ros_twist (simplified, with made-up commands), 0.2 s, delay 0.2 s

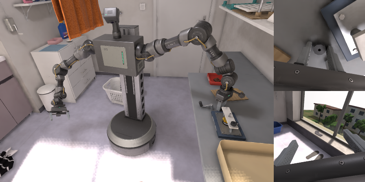R 538 -302 707, 60 80 -7, 74 -52 41, 110. L 173 782 835, 0 0 -100, 86 -51 0, 37. Base. Camera 1077 644 1514, -74 -37 -56, -41 91 -7

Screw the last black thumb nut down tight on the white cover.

right_twist: {linear: {x: 0.000, y: 0.000, z: 0.000}, angular: {x: 0.00, y: 0.00, z: 0.00}}
right_gripper: {position: 0.110}
left_twist: {linear: {x: 0.000, y: 0.000, z: 0.000}, angular: {x: 0.00, y: 0.00, z: 0.00}}
left_gripper: {position: 0.000}
cmd_vel: {linear: {x: 0.000, y: 0.000}, angular: {z: 0.00}}
